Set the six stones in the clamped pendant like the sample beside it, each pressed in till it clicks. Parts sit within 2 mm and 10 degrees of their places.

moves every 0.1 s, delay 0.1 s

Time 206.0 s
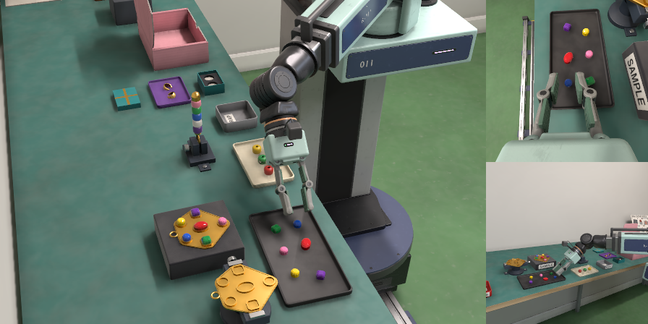C538 R526704479520565427403500474027e529663541

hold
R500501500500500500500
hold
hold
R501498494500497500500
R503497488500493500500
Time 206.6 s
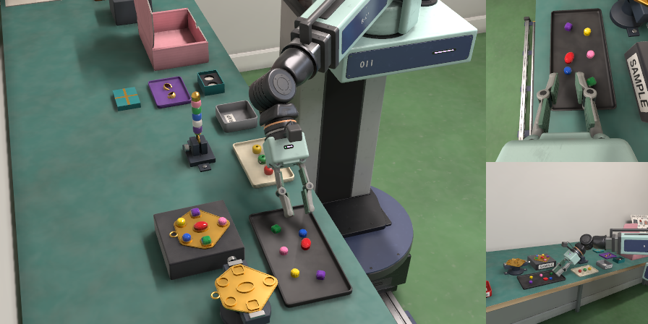C538 R526704479520565427404500474027e529663540

R504499480499488500500
R506502477499486500500
R504505481499488500500
R503506489500491500500
hold
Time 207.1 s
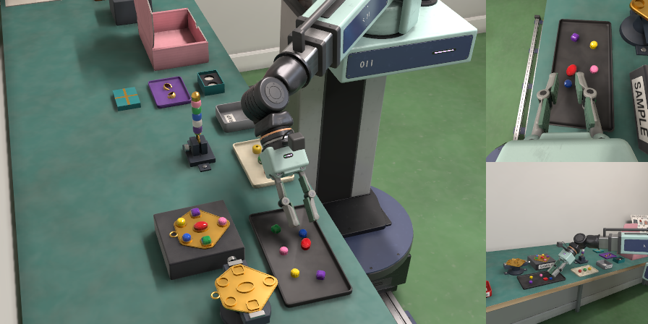C538 R528705471531565430409500459027e524664531

hold
hold
hold
R500506500
R500510499
R500510499
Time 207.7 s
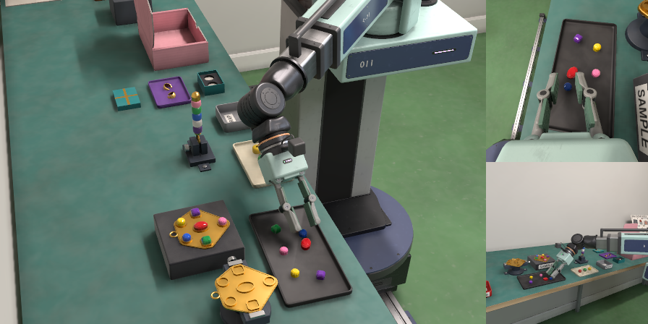C538 R528707471533565432410500456027e523666530

hold
hold
hold
R500500500500500500473
hold
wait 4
